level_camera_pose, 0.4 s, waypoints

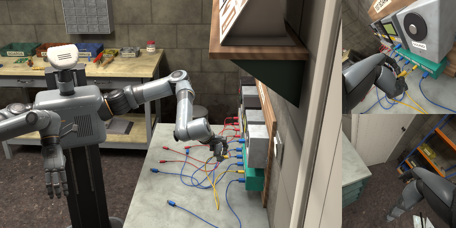R -401 761 1006, 0 100 0, 27 0 -96, 96, tips 17 -13 122, 29 106 123, 6 107 125, -18 107 121. L 181 817 1221, 18 98 -4, -43 4 -90, 1, tips 27 -34 106, 25 -57 109, 6 -45 63, -14 -43 56. Base. Camera 1002, -1 45 89, 100 3 0
R400690501500600500527500404096t500500500i500500500m500500500r500500500 L545704555518598496457504410001t500500500i500500500m500500500r500500500 B500500500

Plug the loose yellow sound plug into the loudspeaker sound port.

L555702555516599499464505407000t501483491i499517488
